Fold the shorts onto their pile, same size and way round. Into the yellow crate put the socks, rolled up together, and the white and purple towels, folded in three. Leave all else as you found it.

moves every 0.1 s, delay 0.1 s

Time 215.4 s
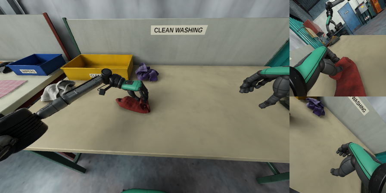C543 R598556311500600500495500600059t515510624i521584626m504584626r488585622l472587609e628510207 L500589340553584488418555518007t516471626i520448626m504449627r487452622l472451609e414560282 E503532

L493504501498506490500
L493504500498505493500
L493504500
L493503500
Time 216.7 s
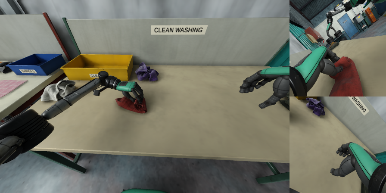C543 R598556311500600500495500600059t515510624i521584626m504584626r488585622l472587609e628510207 L493591341557580482423559524011t516470625i521444627m503444627r487447622l471444611e417562283 E503532

L492497502503500509500t499515499i499481498m501484498
L494498502503500509500t500508500m500490499r501492498l501491499
L495499501503500509500t500502500i500496500l501495499e495488502
L495498501503500509500
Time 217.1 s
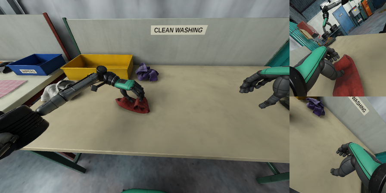C543 R598556311500600500495500600059t515510624i521584626m504584626r488585622l472587609e628510207 L490590342546588486416548526047t515485624i521422625m504424625r487423622l472423610e415559283 E503532

L495499501503500509500
L496499501503500509500i500501500
L497499501503500509500
L498499501503500509500
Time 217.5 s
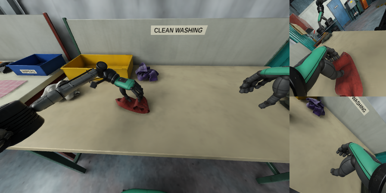C543 R598556311500600500495500600059t515510624i521584626m504584626r488585622l472587609e628510207 L487590343534593489411536528047t515484624i521423626m504423625r487422621l472421609e413554284 E503532

L499499500503500509500
L499498500503500509500
L499498500503500509500
L499498500503500509500
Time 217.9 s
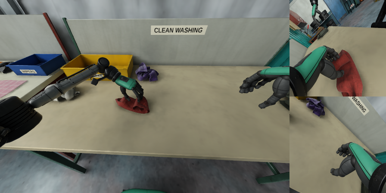C543 R598556311500600500495500600059t515510624i521584626m504584626r488585622l472587609e628510207 L486590343522597493407523529046t515484624i521423626m504422625r487422621l472421609e413551285 E503532

L500498499503500509500
L500498500503500508500
L500499500502500505500
hold
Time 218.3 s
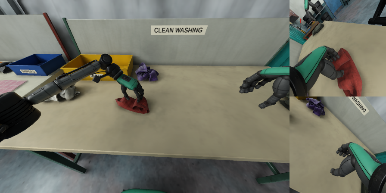C543 R598556311500600500495500600059t515510624i521584626m504584626r488585622l472587609e628510207 L486589343510599497405511530046t515484624i521423626m504422625r487422621l472421609e413548286 E503532

hold
hold
L501498498500499501500t500505500i500494500m500495500r500494500l500494500
L501496497500497503500t500507500i500493500m500493500r500493500l501495500
L501494496501495504500
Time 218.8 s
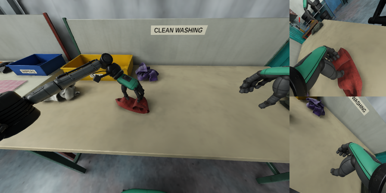C543 R598556311500600500495500600059t515510624i521584626m504584626r488585622l472587609e628510207 L486589343509600497405509529051t515486624i521420626m504420625r487419621l472417609e413548286 E503532

L501493495502494505500l500497500
L501492494502493506500e492489498
L501492494501492507500
L501493495501491507500
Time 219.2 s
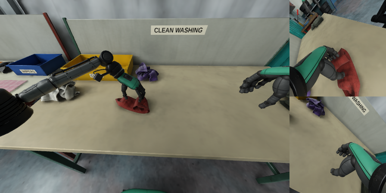C543 R598556311500600500495500600059t515510624i521584626m504584626r488585622l472587609e628510207 L486586341501600500402501520060t515491624i521416626m504416625r487416621l472413609e411545286 E503532

L502495496501492507500
L502496497501493506500
L503498497501494505500
L506500498501497504500
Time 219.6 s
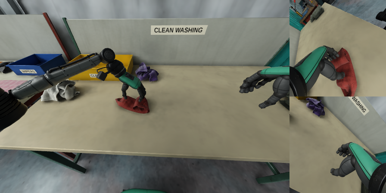C543 R598556311500600500495500600059t515510624i521584626m504584626r488585622l472587609e628510207 L486584339492600500401492509060t515491624i521416626m504416625r487416621l472413609e409542285 E503532

L509500499501499503500
L512501499
L513502498500500501500
L514503498500500502500
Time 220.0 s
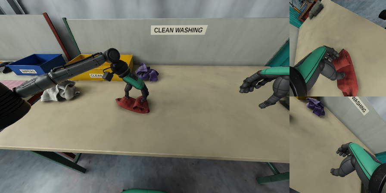C543 R598556311500600500495500600059t515510624i521584626m504584626r488585622l472587609e628510207 L490584339488599501401488507060t515491624i521416626m504416625r487416621l472413609e411541287 E503532

L515502499
L514502499500500502500
L511503499500500502500
L509505499501500505500
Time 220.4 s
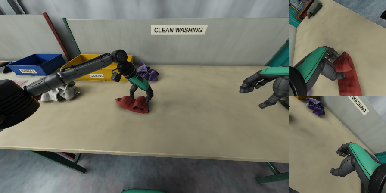C543 R598556311500600500495500600059t515510624i521584626m504584626r488585622l472587609e628510207 L496586339485599501401485507060t515491624i521416626m504416625r487416621l472413609e416541289 E503532

L508506499501500508500
L507507500501500511500
L507508500501500511500e518491508
L505510499501500511500
